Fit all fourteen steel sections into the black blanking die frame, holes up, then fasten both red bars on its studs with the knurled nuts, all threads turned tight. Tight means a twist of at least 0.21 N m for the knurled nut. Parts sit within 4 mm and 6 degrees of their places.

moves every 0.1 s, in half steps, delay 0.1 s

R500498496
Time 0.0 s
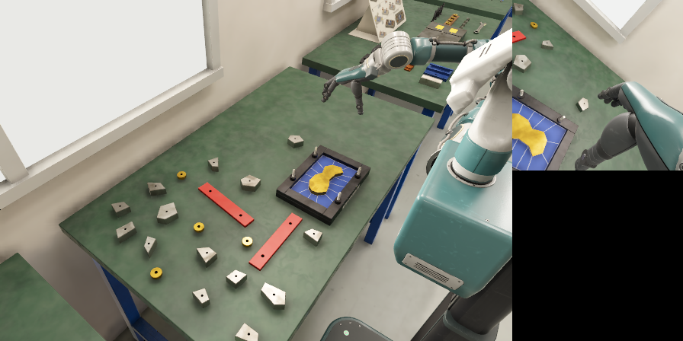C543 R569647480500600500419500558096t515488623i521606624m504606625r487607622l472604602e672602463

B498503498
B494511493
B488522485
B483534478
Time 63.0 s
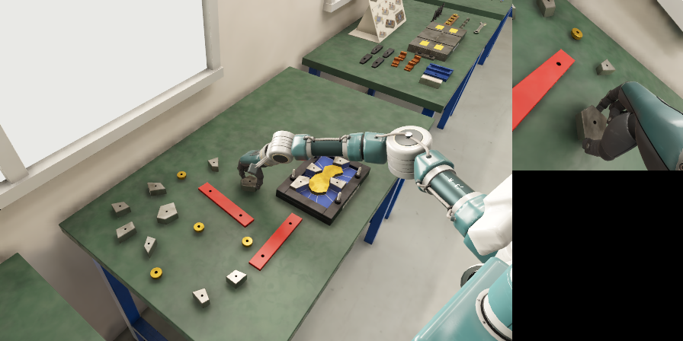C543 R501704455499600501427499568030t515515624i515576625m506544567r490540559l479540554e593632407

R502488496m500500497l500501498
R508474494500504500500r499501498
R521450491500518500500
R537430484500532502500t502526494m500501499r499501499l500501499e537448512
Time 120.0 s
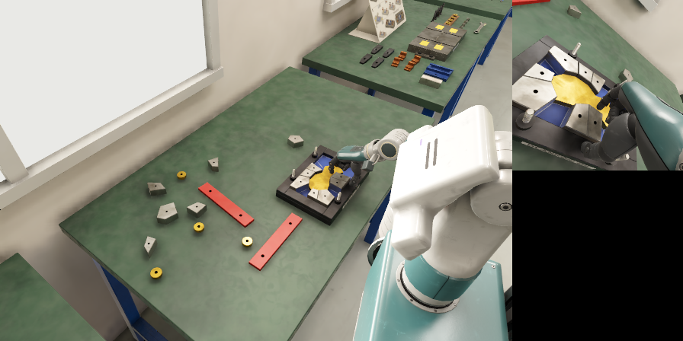C543 R574699456494600504425493566039t515510624i515584625m506543574r490539565l479539558e650625383

Rt500495500i500505500r500501501l500500501
Ri500505500
hold
hold
R498492498
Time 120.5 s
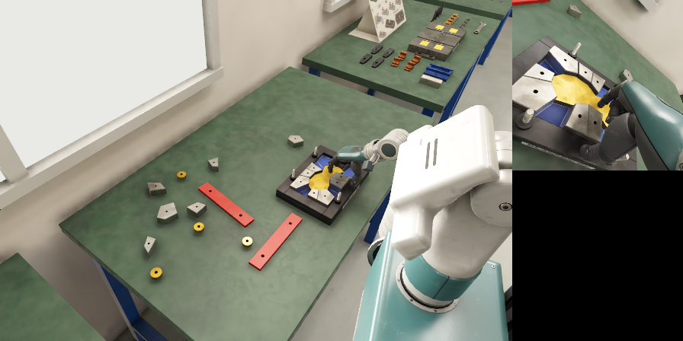C543 R574699456494600504425493566046t515505624i515589625m506543574r490540566l478539559e650625383

R498484498
R498472498e502500496
R496464498e504498494
R496466498e504496496
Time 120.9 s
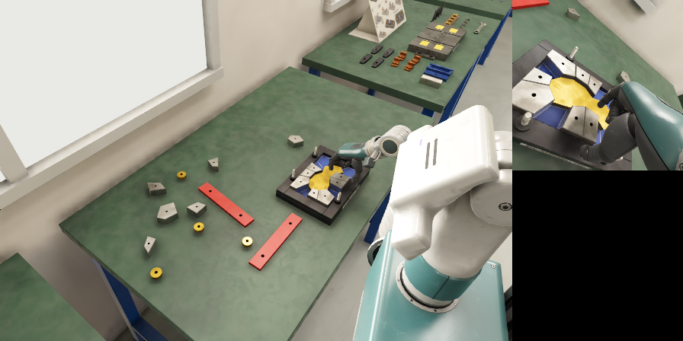C543 R574695456494600504425493566046t515505624i515589625m506543574r490540566l478539559e650624383

R498472498
R498484500
hold
hold
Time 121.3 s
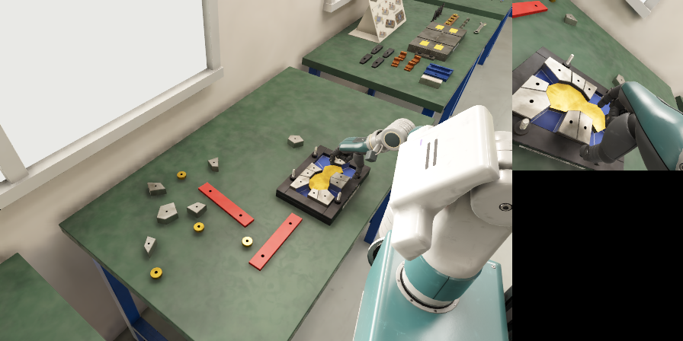C543 R574690456494600504425493566046t515505624i515589625m506543574r490540566l478539559e651623381

hold
R486488495500504500500t500502500i500498500
R469476490500510500500t500506500i500495500
R443472484500518498500e486492529
R421476479500526498500t500505500i500495500e481508543
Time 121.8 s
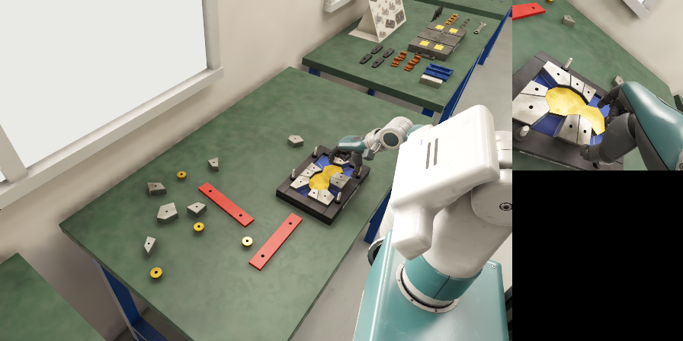C543 R571688455494600504428493569042t515507624i515586625m506543574r490540566l478539559e651622382

R400484476500532498500t500501500i500498500e468524566
R392492473500534498500t501508500i501491500m500500499r500500499l501500499
R388498473498536498500t500499500i500499500m500500501r500500501l500500501
R388498473500538500500t501508499i501491499m500500499r500500499l500500499
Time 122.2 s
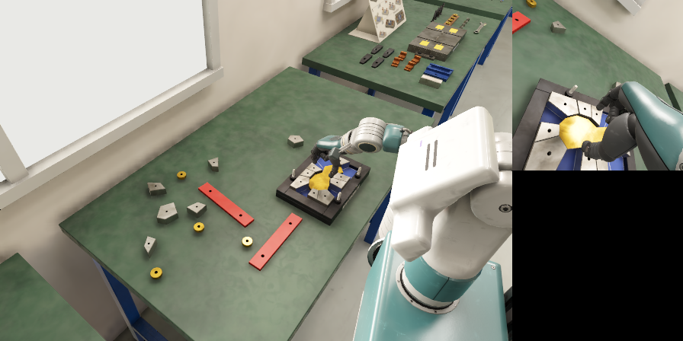C543 R553685450496600504443495582034t515513624i515580625m506543574r490540566l479539559e644625395

R390498471500538500500t500499500i500502500m500500501r500500501l500500501
R390498471500538498500
R390498471498538498500
R390500471498538498500
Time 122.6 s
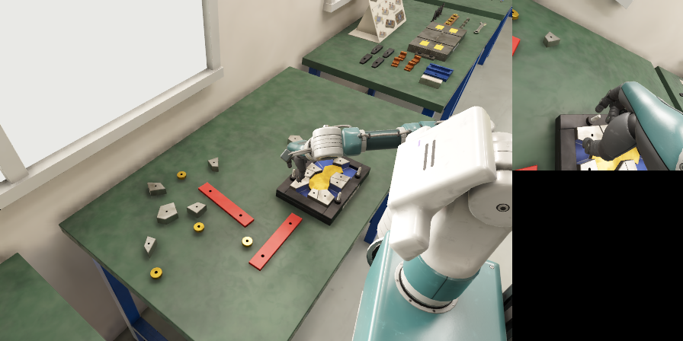C543 R531684445498600504467495594031t515515624i515579625m506543574r490540566l478539560e623626417

R392500471498536500500t500499500
R392500469498536500500
R394498469498536500500
R394498469500536500500
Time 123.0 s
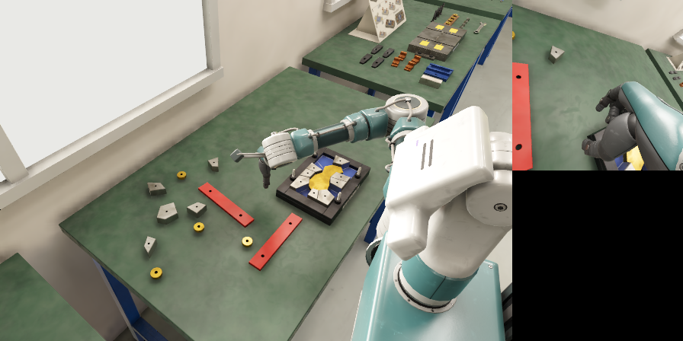C543 R508684439499600502493498600033t515514624i515580625m506543575r490540567l479539560e591625432

R394500471500536500500
R394502471498536500500
R394510471498536500500
R396522471498536500500e361486465
